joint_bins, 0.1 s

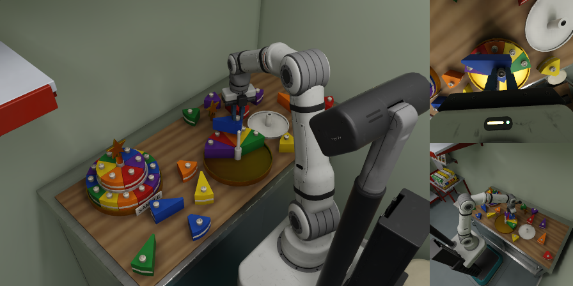R joints 24 18 104 0 58 5, 511 -198 1067, 0 0 -100, -48 -88 0, 18. Torso joints 511. Base. Camera -180 646 1941, 51 -53 -68, -72 -69 0

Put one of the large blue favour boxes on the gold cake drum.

137 122 136 129 125 105 35 128 128 128 128
